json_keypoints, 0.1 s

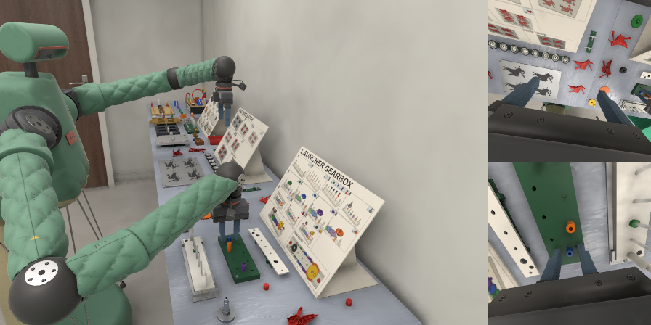R 651 -458 32, 0 0 -100, -100 -3 0, 31. L 729 -24 300, 0 0 -100, 0 -100 0, 110. Base. Camera 452 -1259 613, 27 89 -37, 96 -28 3
{"right": {"points": [651.3, -457.4, 152.2, 676.9, -457.0, 32.2, 625.7, -458.5, 32.2]}, "left": {"points": [729.6, -24.2, 420.1, 729.4, -88.8, 299.9, 729.3, 41.2, 300.3]}, "base": [0.0, 0.0, 0.000]}

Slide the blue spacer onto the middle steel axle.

{"right": {"points": [650.9, -457.3, 152.4, 660.9, -457.3, 32.4, 640.6, -457.9, 32.4]}, "left": {"points": [729.7, -24.0, 419.9, 729.5, -88.8, 299.8, 729.5, 41.2, 300.1]}, "base": [-0.1, 0.0, 0.000]}
